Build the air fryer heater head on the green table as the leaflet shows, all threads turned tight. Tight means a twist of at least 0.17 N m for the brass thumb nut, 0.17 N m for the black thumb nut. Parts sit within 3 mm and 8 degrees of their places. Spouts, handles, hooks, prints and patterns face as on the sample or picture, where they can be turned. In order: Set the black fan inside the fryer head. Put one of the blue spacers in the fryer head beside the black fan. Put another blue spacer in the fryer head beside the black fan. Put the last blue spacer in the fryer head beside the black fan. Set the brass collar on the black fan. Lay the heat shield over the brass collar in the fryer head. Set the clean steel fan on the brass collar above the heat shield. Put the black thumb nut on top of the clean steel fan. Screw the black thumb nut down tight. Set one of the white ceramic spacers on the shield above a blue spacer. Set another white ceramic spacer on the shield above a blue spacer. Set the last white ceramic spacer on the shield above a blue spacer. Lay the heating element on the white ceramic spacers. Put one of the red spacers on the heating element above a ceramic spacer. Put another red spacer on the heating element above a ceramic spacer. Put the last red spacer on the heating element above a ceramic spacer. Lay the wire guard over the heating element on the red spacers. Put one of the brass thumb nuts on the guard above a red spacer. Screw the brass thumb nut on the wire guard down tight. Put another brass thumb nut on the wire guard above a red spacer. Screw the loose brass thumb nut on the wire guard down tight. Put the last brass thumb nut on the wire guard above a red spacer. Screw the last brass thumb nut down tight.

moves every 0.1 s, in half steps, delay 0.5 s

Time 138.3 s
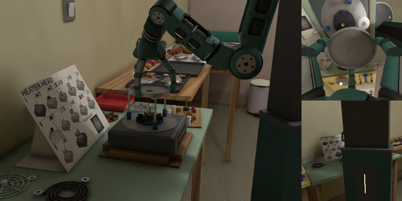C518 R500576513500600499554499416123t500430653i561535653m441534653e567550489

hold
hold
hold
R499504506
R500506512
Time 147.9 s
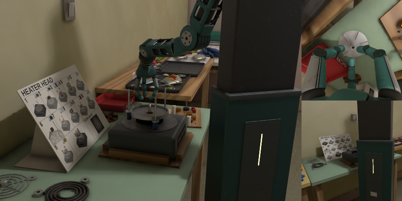C518 R496619631500600500517500401033t500470652i519511652m481511652e541544566

Rt500505499i496498498m504498498
Rt500500501i504502501m496502501
hold
hold
R500514500500502500500
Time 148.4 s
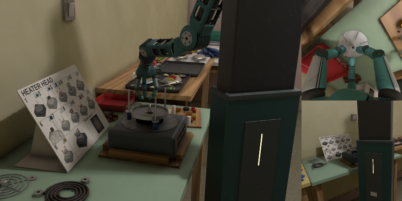C518 R496619631500600500517500401026t500476652i517510651m483510651e541544566

R500528502
R498536502
R498536502
R500532500
R500524500
R500514500
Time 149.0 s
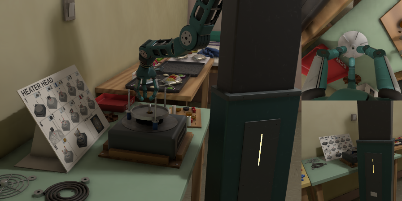C518 R496621631500600500516500401030t500476652i520512652m480512652e541543566

hold
hold
hold
Rt500505500i497498500m503498500
hold
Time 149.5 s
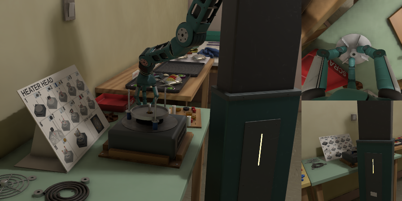C518 R496629631500600500516500401030t500476652i520512652m480512652e538541569

Ri496498500m504498500
Rt500505500i496498500m504498500
Ri496498500m504498500
Rt500504500i501500500m499500500
Rt500505500
hold
Rt500505500
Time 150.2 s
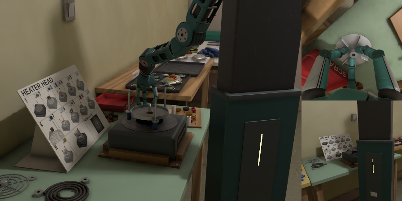C518 R496629631500600500516500401023t500481652i518510652m482510652e538541570

Rt500505500
Rt500505500
Rt500502498i495497498m505497498
Rt500505496i490494495m510494495
Rt500507494i486492493m514492493
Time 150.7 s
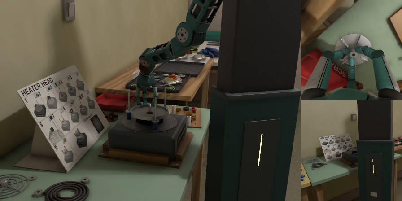C518 R496629631500600500516500401019t500488652i518510652m482510652e538541570

R500488500i488493494m512493494
R500468498500496500500
R501452480500492500500t500505497
R501442453500486500500
R504440431500480500500
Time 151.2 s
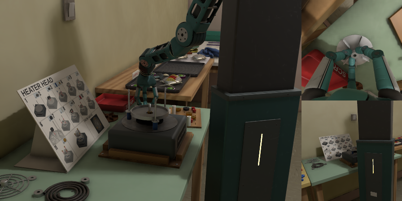C518 R496629631500600500516500401014t500492651i517510652m484510652e538541570

R504438419500478500500t500505498
R503440413500478500500i489493494m511493494
R501440411498478498500i489493494m511493494
R501442411498478498500i489493494m511493494
R503442411498478500500i489493494m511493494
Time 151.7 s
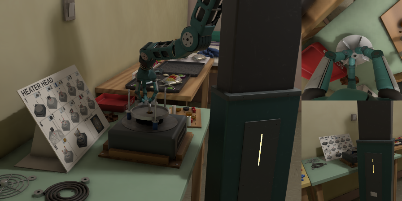C518 R496622628500600500520500402012t500494650i516509651m484509651e543545562

R503442411498478500500i489493494m511493494
R503440409498478500500i489492494m511493494
R503442409498478500500i489492494m511492494
R503442411500478498500i489492494m511492494
R501442411500478498500i489492494m511492494
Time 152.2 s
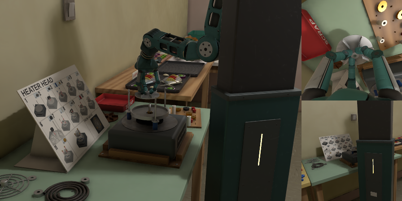C518 R497606607500600501539501408012t500494650i516509651m484509651e556550546

R501444411498478500500i489492494m511492494
R502450407498478500500i489492494m511492494
R502456403498476498500i489492494m511492494
R501464399498476498500i489492494m511492494
R501474397498478500500t500504498i489492494m511492494
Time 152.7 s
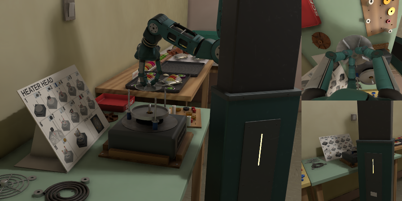C518 R498589580500600501558501419012t500494650i516509651m484509651e565551539

R503490394498478500500i489492494m511492494
R502504393498476498500i489492494m511492494
R500522407498476498500i489492494m511492494
R500544429498476500500i489492494m511492494
R500554456498480500500i489491494m511492494
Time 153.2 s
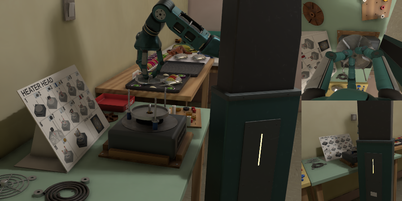C518 R499576556500600501574501433012t500494650i516509651m484509651e569551539

R499548480498486500500i489491494m511491494
R499532494498492500500i489491494m511491494
Ri489491494m511491494
Ri489491494m511491494
Ri489491494m511491494
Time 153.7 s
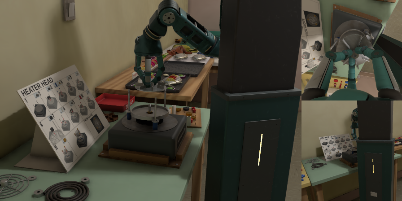C518 R499577533500600501585500448012t500493650i516509651m484509651e571551542

Ri489491494m511491494
R500504502i489491494m511491494
R497512505500502500500i489491494m511491494
R497518505500504500500i489491494m511491494
R496518503i489491494m511491494
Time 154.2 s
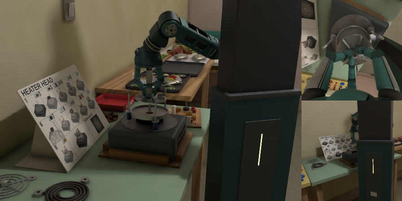C518 R499586529500600500590500456012t500493650i516509651m484509651e573550543

R500516500i489490494m511491494
R500514500i489490494m511491494
R500512500i489490493m511490493
R500510500i489490493m511490493
R500508500t500504498i489490493m511490493
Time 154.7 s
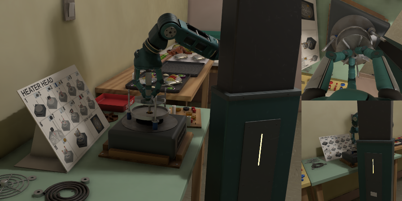C518 R499588529500600500589500455012t500493651i516509651m484509651e574550543

R500504500i490490493m511490493
Ri490490494m510490494
Ri490490494m510490494
Ri490490494m510490494
R500506500i490490494m510490494
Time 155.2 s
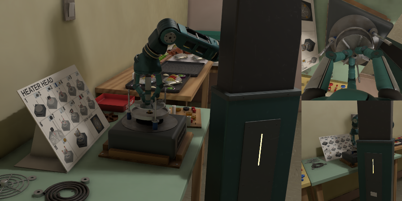C518 R499592529500600500589500454012t500493651i516509651m484509651e575550543

R500518500i490490494m510490494
R500524500i490490494m510490494
R500522500i490490494m510490494
R500516500i490490494m510490494
Ri490490494m510490494
Ri490490493m510490493
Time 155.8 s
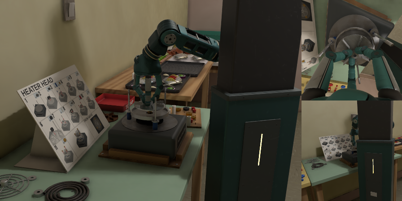C518 R499593529500600500589500454012t500493651i516509651m484509651e575550543

Ri490490493m510490493
Ri490490494m510490494
Rt500502499i495495497m505495497
R500498500t500499500i500500501m500500501
Ri501500500m499500500
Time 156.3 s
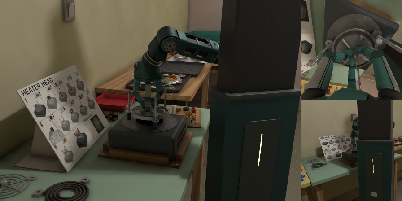C518 R499598529500600500589500454012t500493651i516509651m484509651e576550544

R500496500t500498500i501501500m499501500
R500488500t500498500i501501499m499501499
R500478500t500497500i502501500m498501500
R500462500t500489501i505503500m494503500
R500444500t500488501
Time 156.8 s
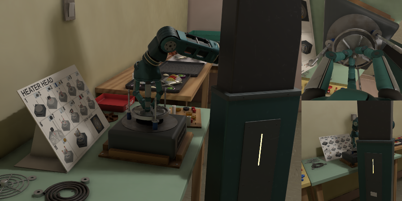C518 R499598529500600500589500454013t500493651i516509651m484509651e576550544

R500434500i503502501m497502501
R500434500t500495501i500500501m500500501
R500444500i498499501m503498501
R500458500
R500476500t500499500i498499500m502499500
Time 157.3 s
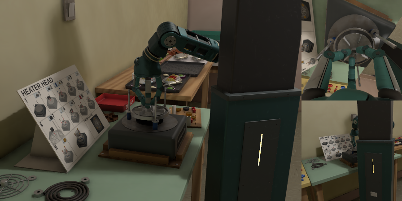C518 R499593529500600500589500454021t500488651i519511652m481511652e575550543

R500490500
hold
hold
hold
B501500505
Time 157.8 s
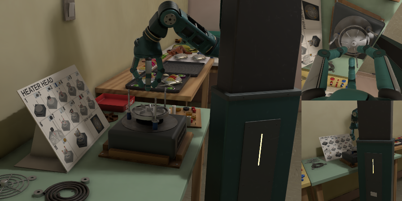C518 R499578529500600500589500454030t500478652i521512653m479512653e570551541

B502500513
R500500500 B503500524
B504500534
B506500543
B507500551
B508500559
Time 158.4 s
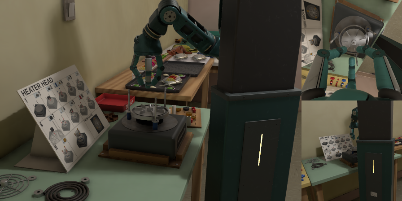C518 R499576529500600500589500455029t500477652i520512653m480512653e569551541

R500500498 B509501565
R500500498500498500500 B510501571
B510501575
B511501579
B511501582
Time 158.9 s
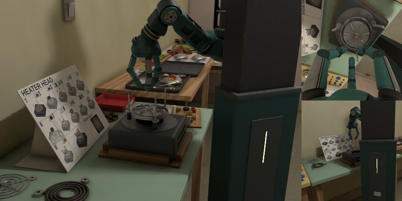C518 R497576521500600500595500469029t500477652i520512653m480512653e565551543

B512501583
B511501583
B511501582
B511501579
B511501576
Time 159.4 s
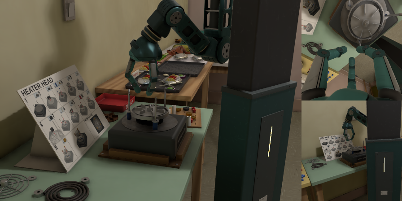C518 R498576506500600500600500497029t500477652i520512653m480512653e557551546

B510501570
B509501565
B508501559
B506501551
B505501542
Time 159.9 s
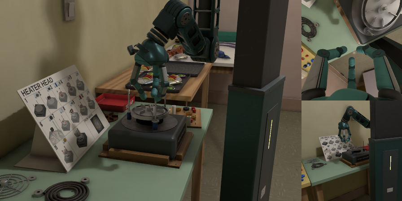C518 R503576491500600500596500527029t500477652i520512653m480512653e547551547

B505500534
B504500525
R498500502 B502500515
R498500502500502500500
hold
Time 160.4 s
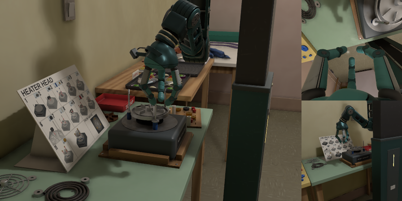C518 R509576481500600500588500547029t500477652i520512653m480512653e540551545

hold
R490500514500508500500t500497500i502501500m498501500
R474500530500516500500
R459498549500526500500t500498500
R450498560500534500500
